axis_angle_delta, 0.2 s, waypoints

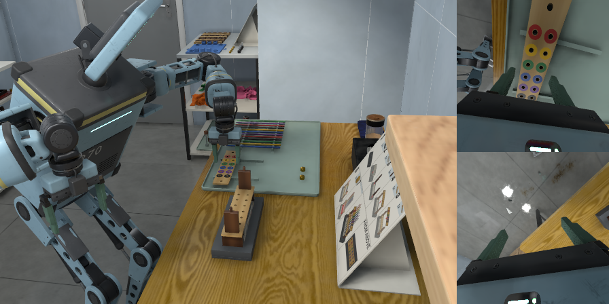R 379 -329 233, 0 0 -100, 25 97 0, 110. L 349 358 49, 0 0 -100, 94 34 0, 70. Base. Camera 1135 -871 804, -48 76 -45, 86 51 -5

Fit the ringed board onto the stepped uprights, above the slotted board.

right position: 0.0 0.0 0.0
left position: 0.1 0.0 -0.5
base: 0.0 0.0 0.0
